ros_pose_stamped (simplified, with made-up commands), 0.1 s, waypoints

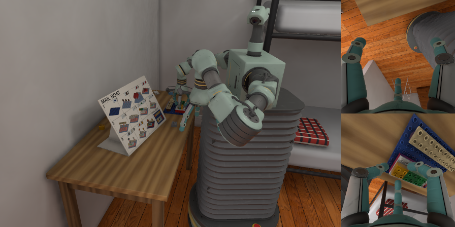R 325 -321 59, 0 -6 -100, -23 -97 6, 49, tips 0 -32 146, 28 16 146, -28 16 146. L 300 286 258, 0 0 -100, 0 -100 0, 142, tips 0 82 147, 71 -41 147, -71 -41 147. Base. Camera 447 1121 714, -4 -89 -44, -100 3 2
right_pose: {position: {x: 0.3245, y: -0.3209, z: 0.0591}, orientation: {x: 0.993, y: -0.116, z: 0.002, w: 0.030}}
right_gripper: {position: 0.0485}
right_thumb: {thumb_x: 0.0000, thumb_y: -0.0321, thumb_z: 0.1465}
right_index: {index_x: 0.0281, index_y: 0.0160, index_z: 0.1462}
right_middle: {middle_x: -0.0281, middle_y: 0.0159, middle_z: 0.1463}
left_pose: {position: {x: 0.2996, y: 0.2861, z: 0.2580}, orientation: {x: -1.000, y: 0.001, z: 0.000, w: 0.002}}
left_gripper: {position: 0.1421}
left_thumb: {thumb_x: 0.0000, thumb_y: 0.0820, thumb_z: 0.1466}
left_index: {index_x: 0.0711, index_y: -0.0411, index_z: 0.1465}
left_middle: {middle_x: -0.0711, middle_y: -0.0410, middle_z: 0.1465}
base: {forward: 0.0000, left: 0.0000, turn_left: 0.000}

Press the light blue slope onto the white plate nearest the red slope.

right_pose: {position: {x: 0.3244, y: -0.3209, z: 0.0592}, orientation: {x: 0.993, y: -0.116, z: 0.001, w: 0.030}}
right_gripper: {position: 0.0483}
right_thumb: {thumb_x: 0.0000, thumb_y: -0.0322, thumb_z: 0.1464}
right_index: {index_x: 0.0283, index_y: 0.0157, index_z: 0.1462}
right_middle: {middle_x: -0.0295, middle_y: 0.0152, middle_z: 0.1460}
left_pose: {position: {x: 0.3000, y: 0.2863, z: 0.2578}, orientation: {x: -1.000, y: 0.000, z: 0.001, w: -0.001}}
base: {forward: 0.0005, left: 0.0002, turn_left: 0.000}
